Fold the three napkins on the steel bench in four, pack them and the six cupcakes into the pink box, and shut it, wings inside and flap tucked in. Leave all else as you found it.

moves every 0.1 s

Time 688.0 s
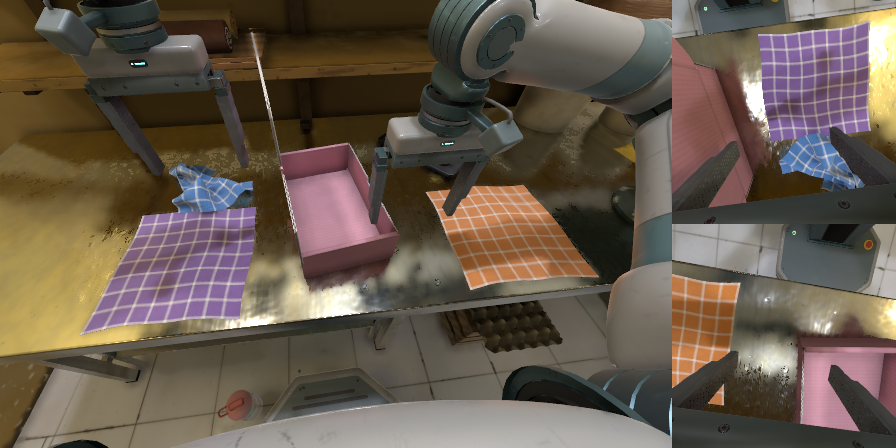C552 R535584323500600500401500486128e617535333 L445566334500600500401500486128e371513297 E492551

R500499499 L500499499
E490495
E465483
E431468
E401454
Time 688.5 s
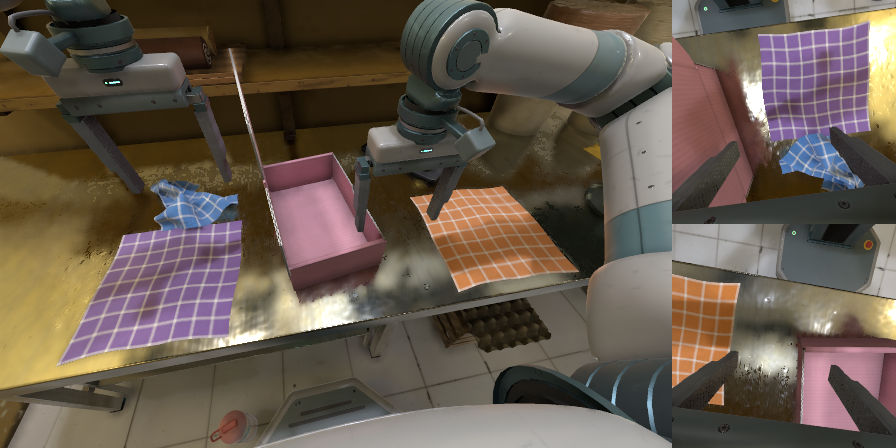C549 R525585326500600500403500475128e606536344 L435567327500600500403500475128e364514282 E486548

E386447
E393450
E420462
hold
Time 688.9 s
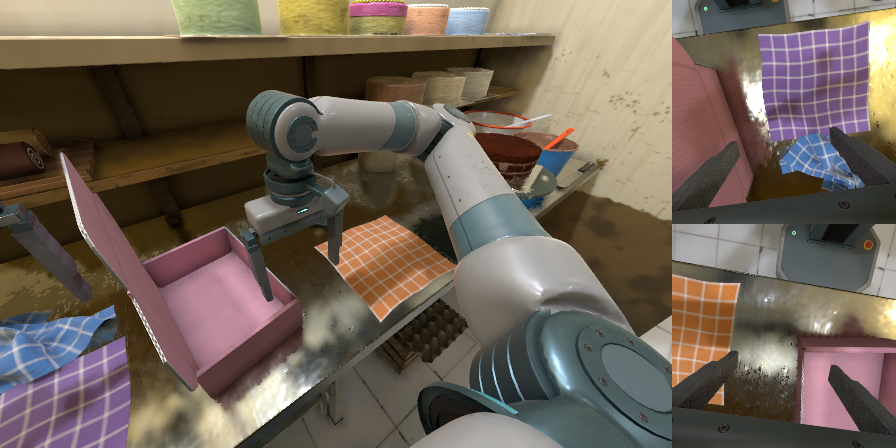C537 R483589324500600500423500437128e548540375 L401571287500600500422500437128e356519217 E461536

hold
hold
hold
hold
hold
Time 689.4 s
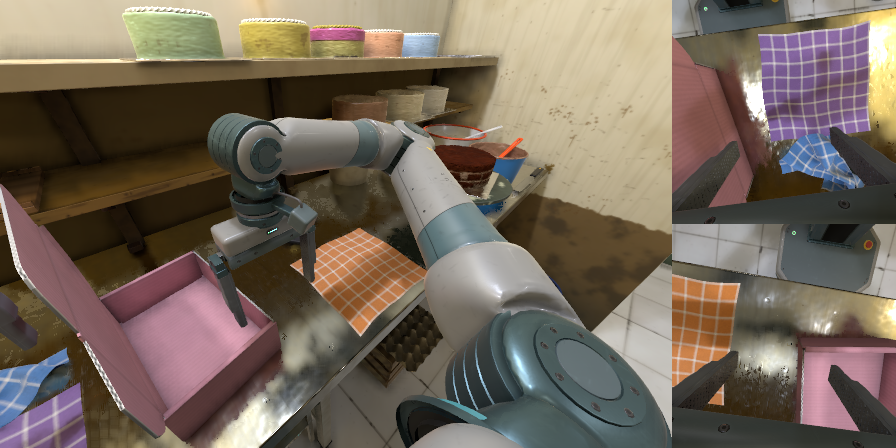C535 R476590322500600500427500431128e537541378 L397572279500600500427500431128e357520206 E457534

hold
E507500
E527500
E558500
E593500
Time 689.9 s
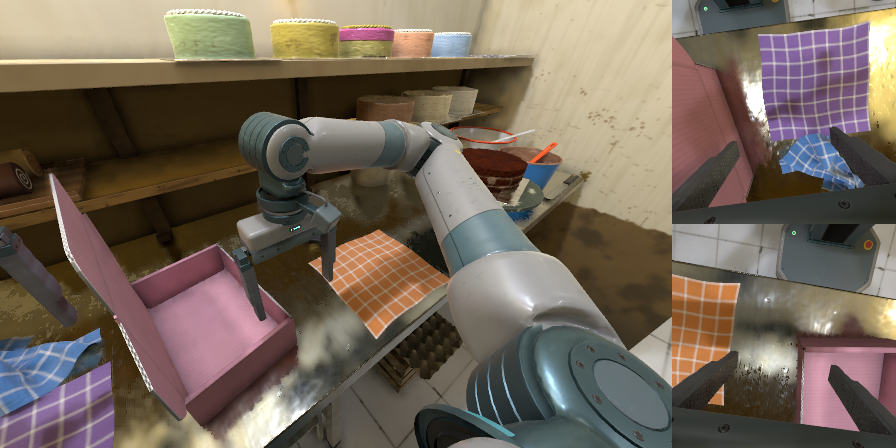C535 R488590325500600500419500441128e556541372 L404572292500600500419500441128e355520224 E464534

E623500
E645500
E654500
E652500
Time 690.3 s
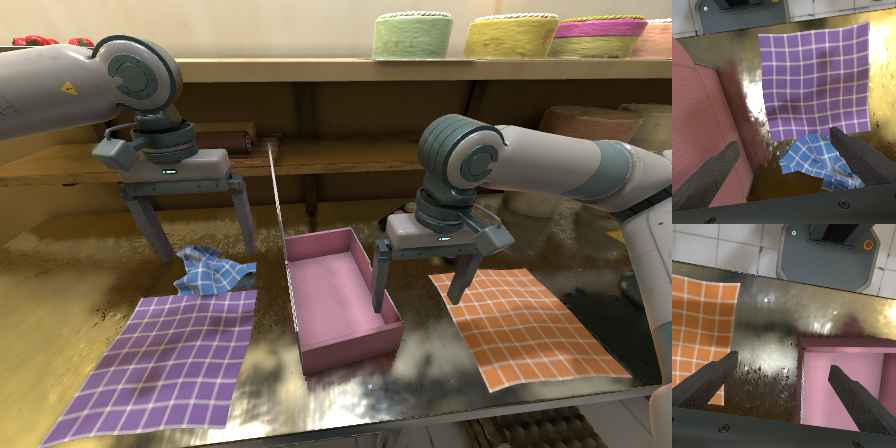C535 R544590317500600500400500495128e627541319 L455572336500600500400500495128e378520306 E498534

E637500
E611500
E576500
hold
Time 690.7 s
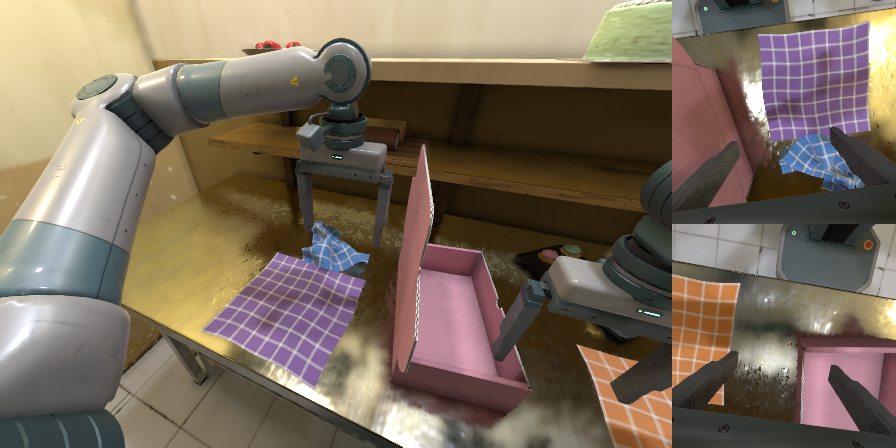C535 R579590289500600500408500539128e654541255 L507572345500600500408500539128e424520352 E524534

hold
hold
hold
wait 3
R499498499 L499498499
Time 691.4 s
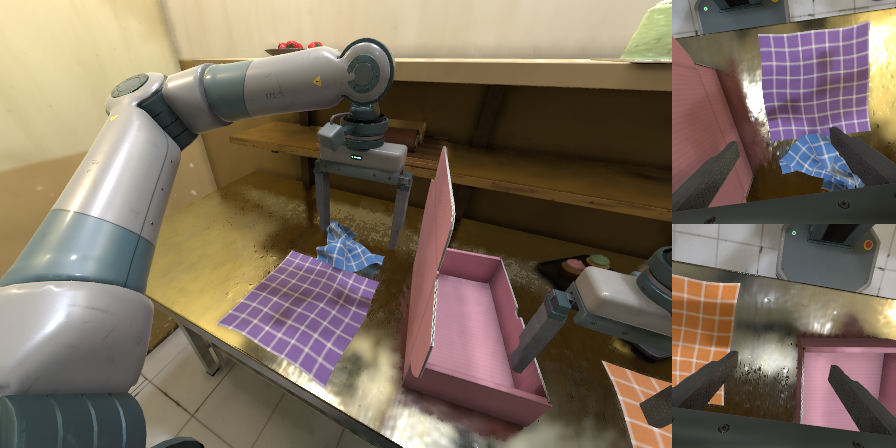C535 R581590286500600500410500543128e655541250 L512572345500600500410500543128e429520355 E526534

R499495499e500497500 L499495499e501497501
R499490499e500492500 L499489499e501491501
R500483499e500485500 L500483499e501485501
R500478499e500480500 L500478499e501479501
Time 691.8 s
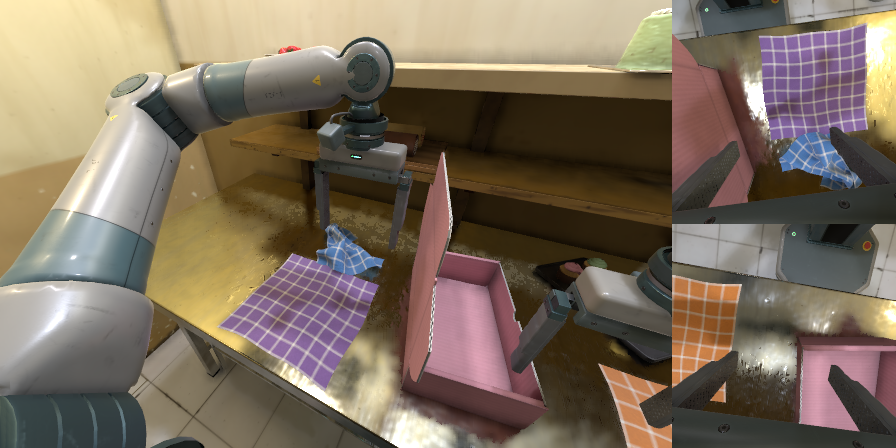C535 R581590286500600500410500543128e655542249 L512572345500600500410500543128e429520355 E526534

R500472499e500475500 L500473499e501475500
R499467499e499472501 L499467499e502472500
R499467499e499471501 L499467499e502472500
R499468499e500471501 L499468499e502472500
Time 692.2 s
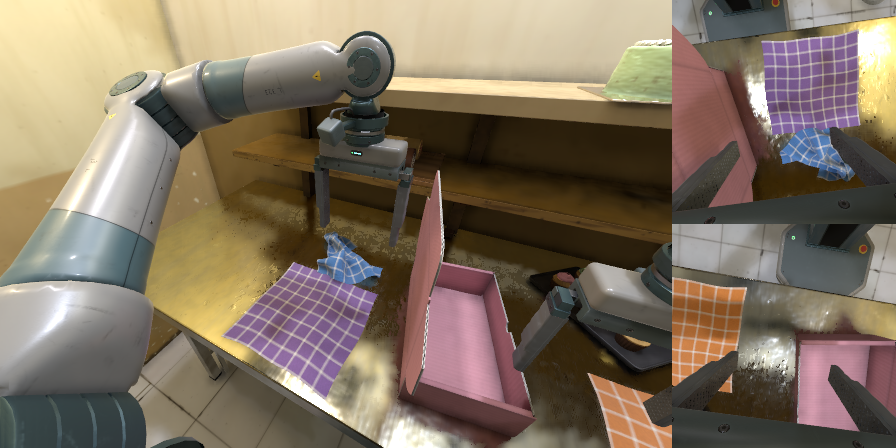C535 R581589286500600500410500543128e655541249 L512570345500600500410500543128e429520355 E526534

R500471499e500473500 L499471499e501473501
R500472500e500473500 L500472499e501473501
R500472499e500474500 L500472499e501473501
R499471499e500473501 L500471499e501473501
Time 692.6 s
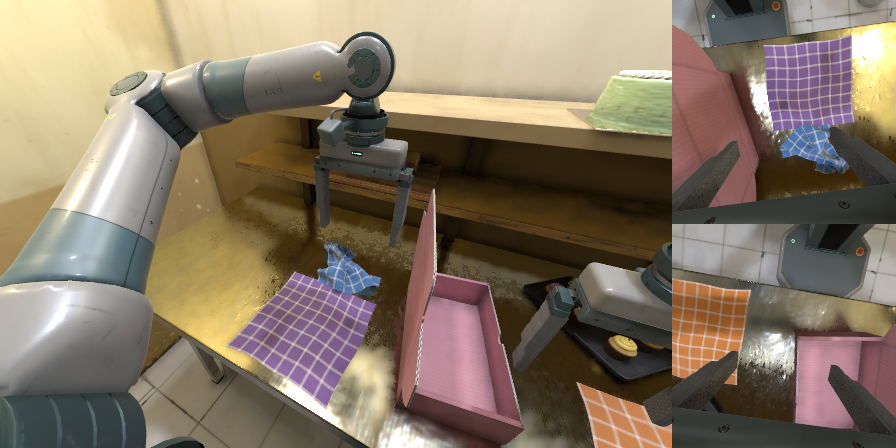C535 R581589286500600500410500543128e655541249 L512571345500600500410500543128e429520355 E526534

R499470499e500473501 L499471499e501473501
R499470499e500473501 L499470499e501473501
R499471499e500473501 L499471499e501473501
R499471499e500473500 L499471499e501472500
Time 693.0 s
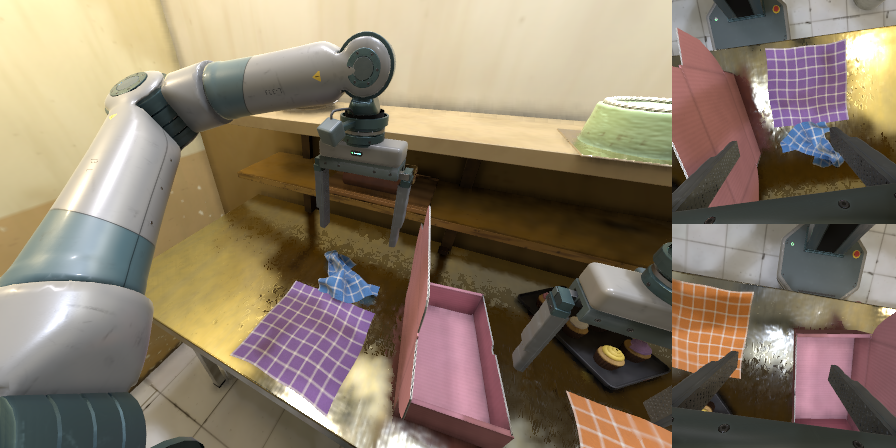C535 R581589286500600500410500543128e655541249 L512571345500600500410500543128e429520355 E526534

R499473499e500474500 L499473499e501474500
R500473499e500475500 L499473499e501475500
R500473499e500476500 L500473499e502476501
R500473499e500476501 L500473499e502475501
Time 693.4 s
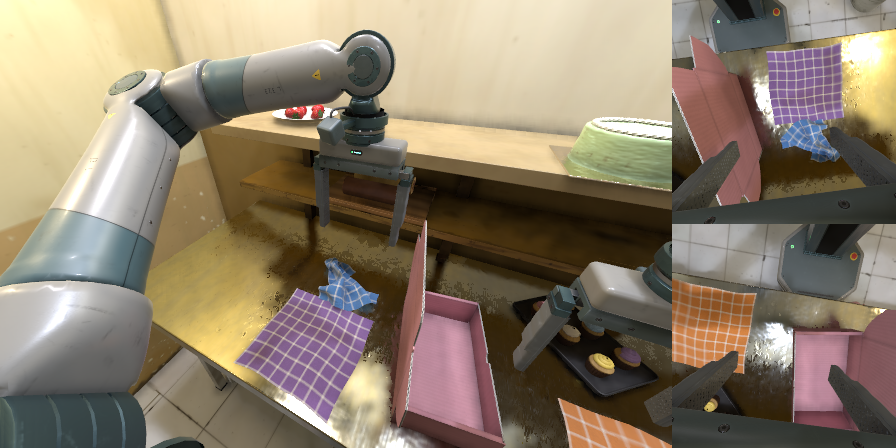C535 R581588286500600500410500543128e655541249 L512570345500600500410500543128e429520355 E526534

R499473499e500475501 L500473499e502475501
R499473499e500475501 L499473499e501475501
R499472499e500474501 L499472499e501475501
R499472499e500474501 L499472498e501474501
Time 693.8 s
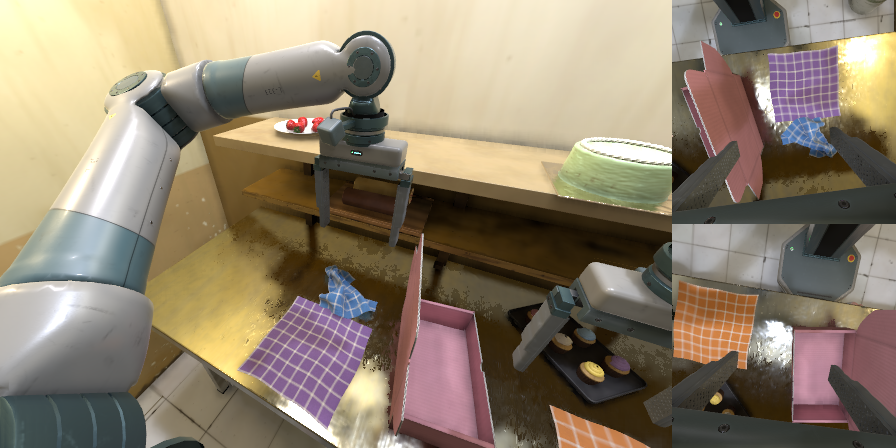C535 R581589286500600500410500543128e655541249 L512570345500600500410500543128e429520355 E526534

R499473499e500475500 L499473498e501474501
R499476499e500477500 L499476499e501476501
R500481499e501481500 L499481499e501479501
R500487499e501487500 L500487499e501486502
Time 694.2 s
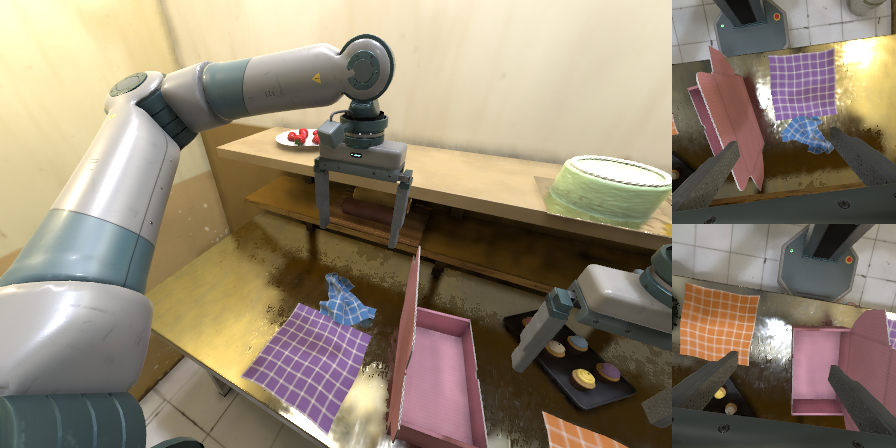C535 R581590286500600500410500543128e655541249 L512572345500600500410500543128e429520355 E526534

L500493499
hold
hold
hold
R499498499
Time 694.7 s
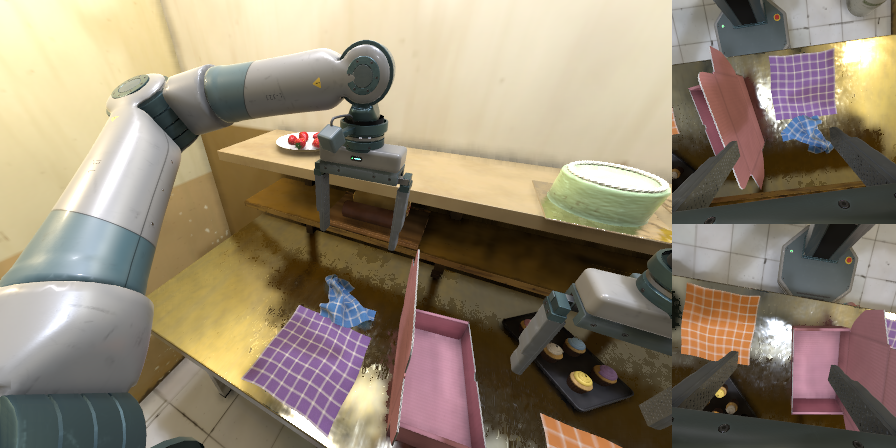C535 R581591286500600500410500543128e655541249 L512573345500600500410500543128e429520355 E526534

hold
hold
E494502
E477505
E450511
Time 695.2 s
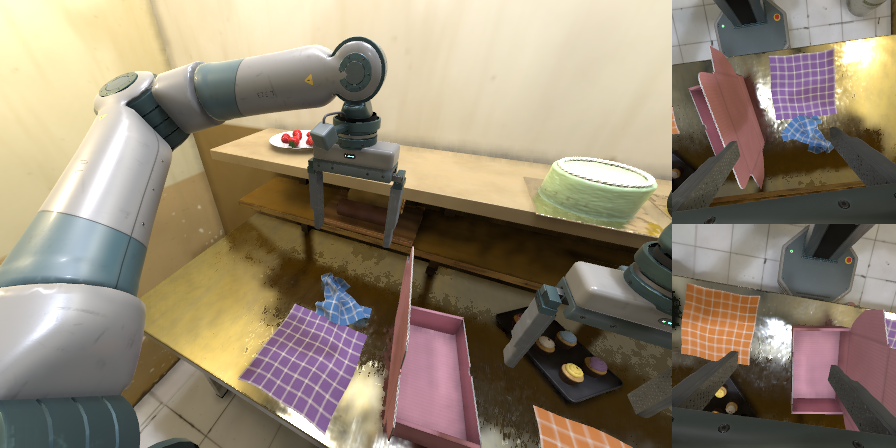C536 R578590290500600500408500539128e654541256 L507572345500600500408500539128e424520352 E523535

E420517
E391523
E366528
E346532
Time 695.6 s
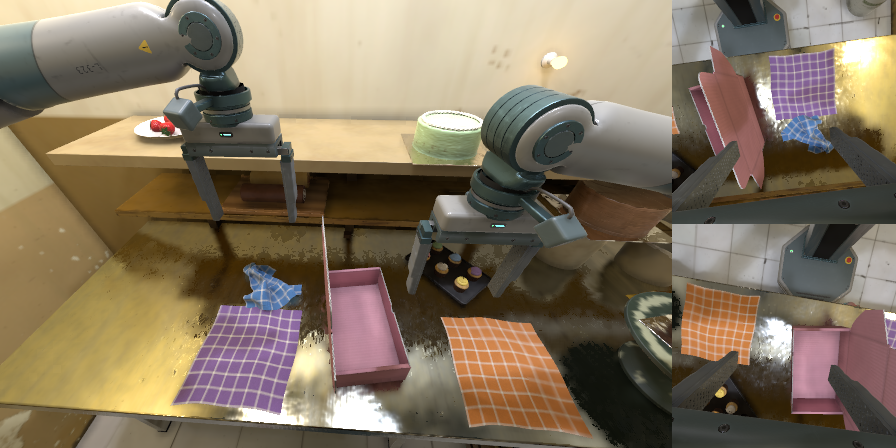C541 R544588317500600500400500495128e627539319 L456570337500600500400500496128e378517307 E498540

E331535
E324537
E323537
E330536
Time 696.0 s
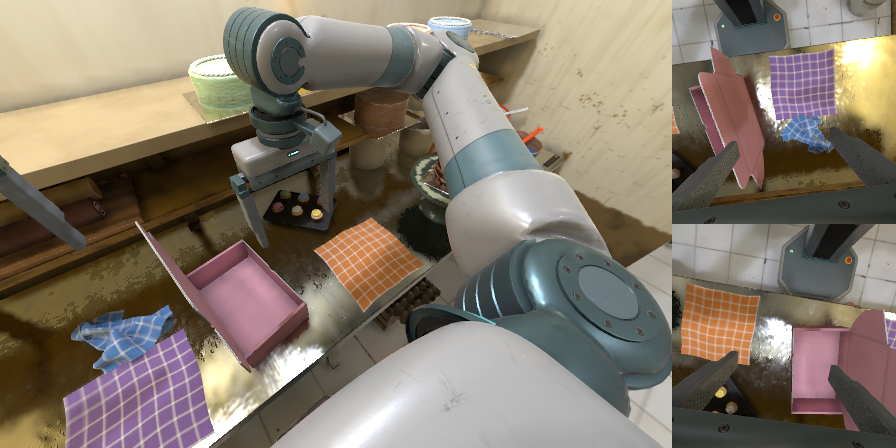C550 R475585325500600500428500431128e536536380 L396567281500600500428500431128e357514207 E457549

E343533
E363529
E388524
E418518
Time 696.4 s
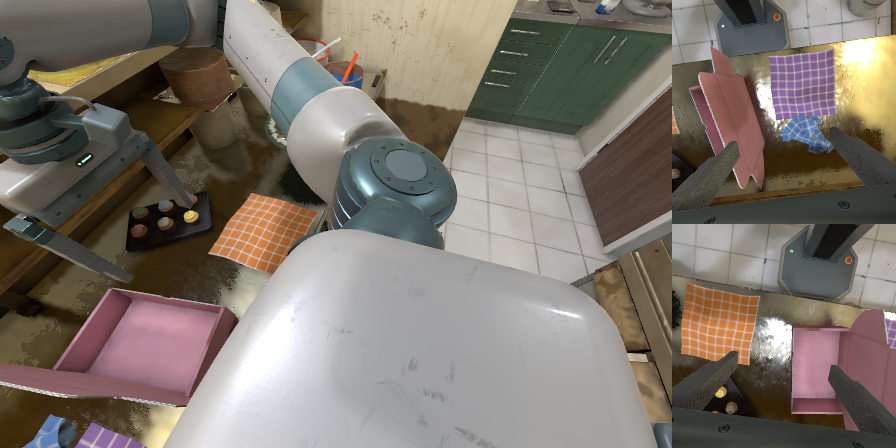C557 R429583297500600500477500403128e450533377 L386565217500600500476500403128e392512134 E424556

E450511
hold
hold
hold
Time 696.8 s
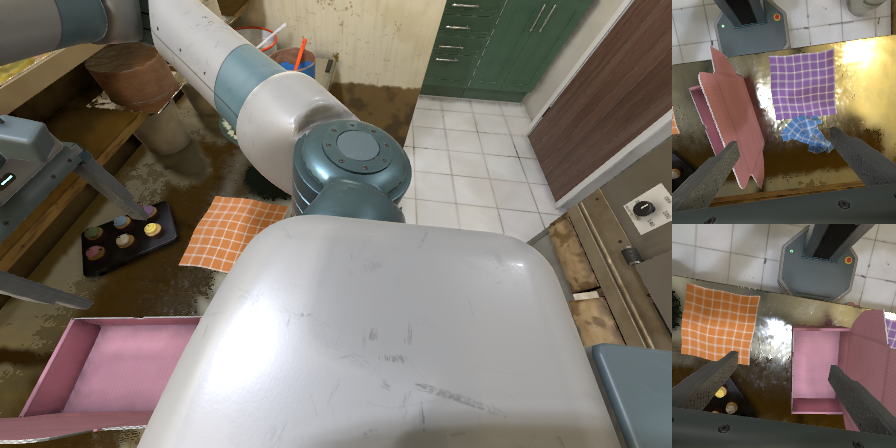C558 R422582288500600500489500401128e433533370 L389564203500600500489500401128e406512122 E417557

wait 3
E501500
E512499
E535499
E566498
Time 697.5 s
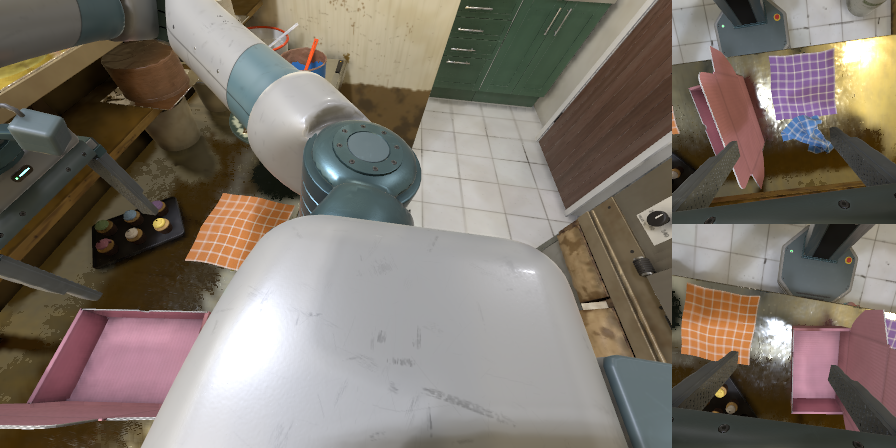C558 R425582293500600500482500402128e442533374 L387564211500600500482500402128e398512129 E421557

E599497
E628495
E650495
E663494
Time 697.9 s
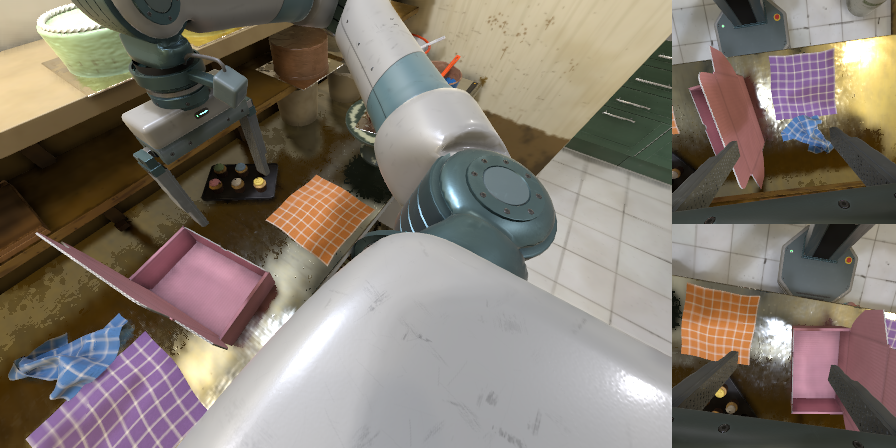C557 R466583323500600500436500423128e520533385 L391565271500600500436500423128e360512193 E451556

E667494
E661494
E646495
E622496
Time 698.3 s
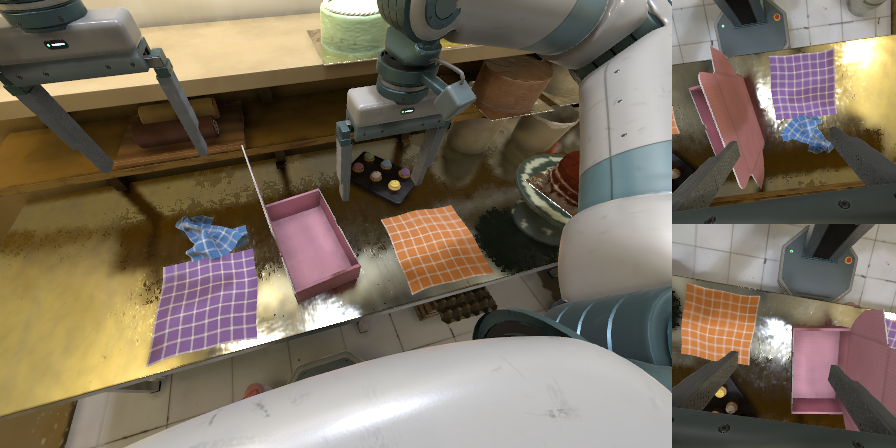C556 R529583326500600500402500478128e610534342 L438565330500600500402500479128e366512288 E488555

E591497
E556498
hold
hold
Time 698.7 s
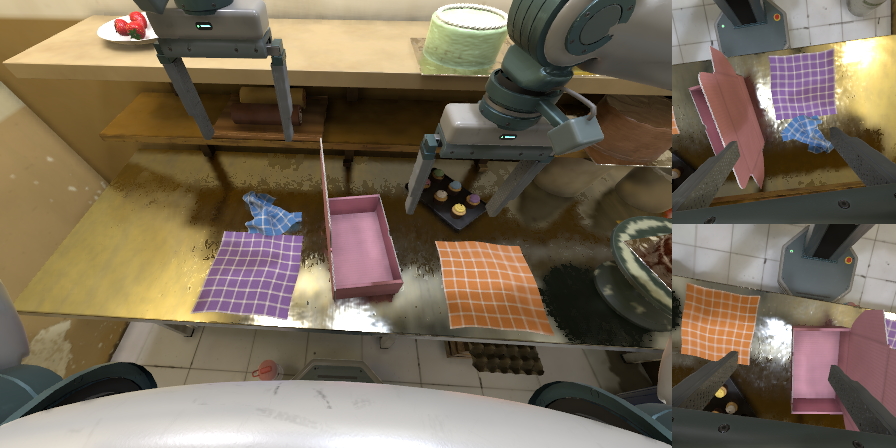C555 R551583317500600500400500503128e634534312 L464565343500600500400500503128e384513320 E502554

hold
hold
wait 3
B499496500
B497489500
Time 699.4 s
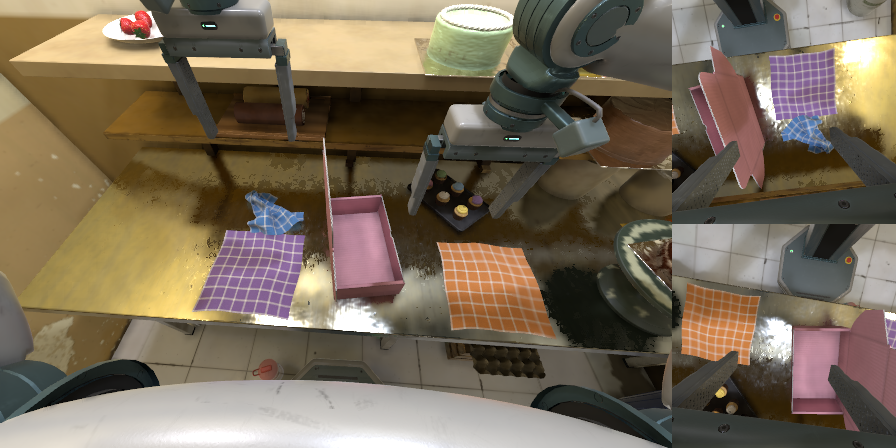C555 R552583316500600500400500504128e634534311 L465565343500600500400500504128e385513320 E503554

B494479500
B490470500
B488462500
B485454500
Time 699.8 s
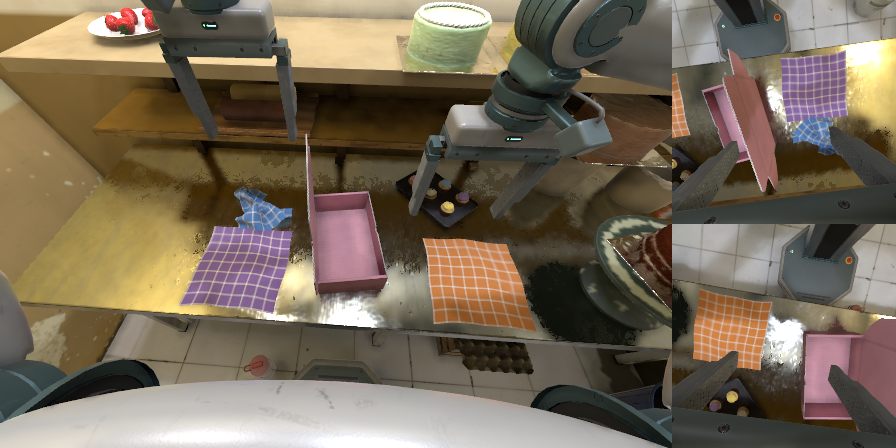C555 R552583316500600500400500504128e633534312 L466565343500600500400500504128e384512321 E503554

B484447500
B482441500
B481437499
B479433499
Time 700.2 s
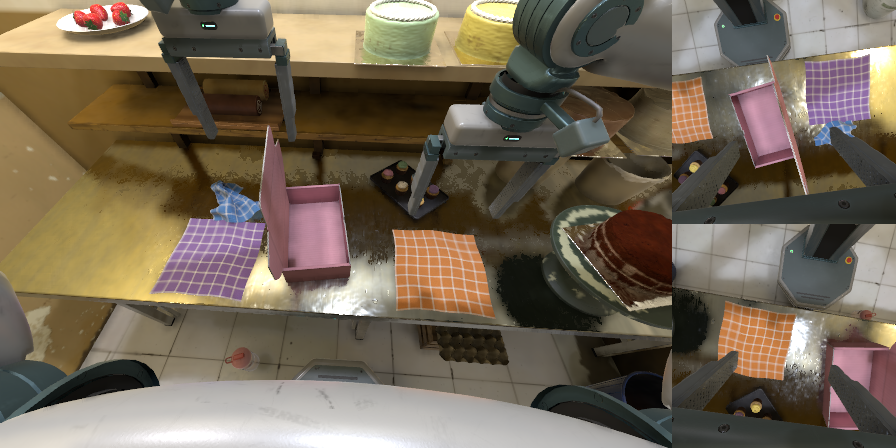C555 R552583316500600500400500504128e631534312 L465565343500600500400500504128e382513321 E503554

B478431500
B478429500
B478429500
B479430499
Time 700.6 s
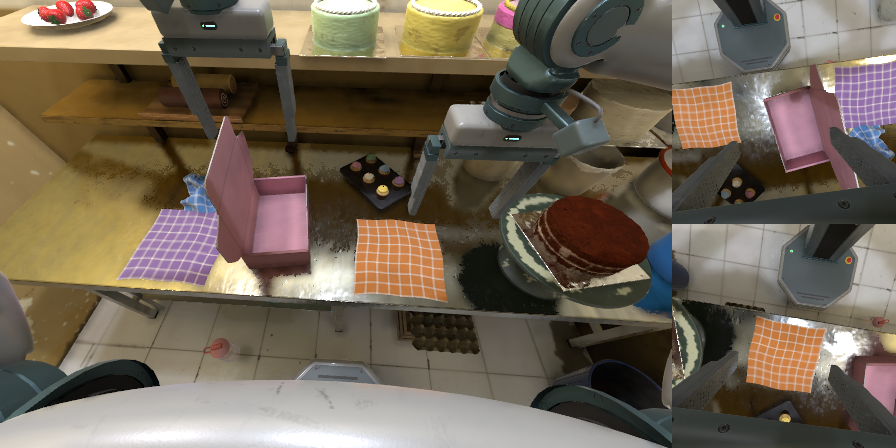C555 R552583316500600500400500504128e630534313 L465565343500600500400500504128e381513322 E503554

B479433500
B480436500
B482441500
B484446499
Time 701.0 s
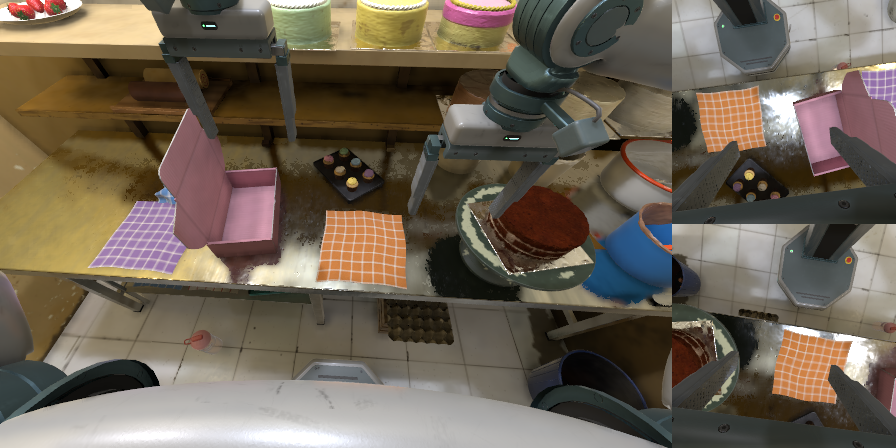C555 R552583317500600500400500504128e631534313 L465565343500600500400500504128e382513322 E503554

B486453499
B488461500
B490470500
B493478500
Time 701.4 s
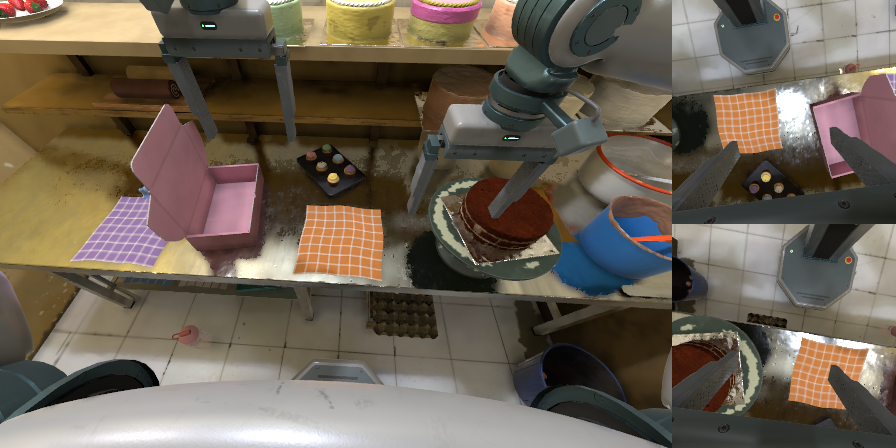C555 R551583317500600500400500504128e632534312 L465565344500600500400500504128e382513321 E503554

B496487500
hold
hold
hold
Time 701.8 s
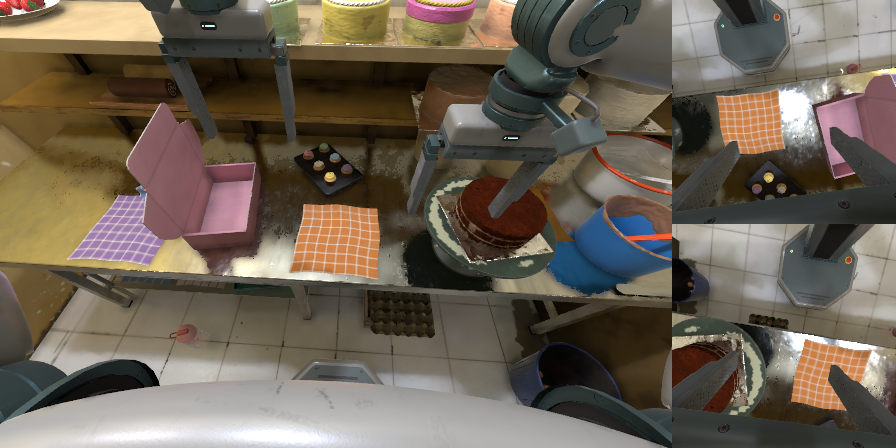C555 R552583317500600500400500504128e634534311 L465565344500600500400500504128e385513320 E503554

hold
hold
hold
hold
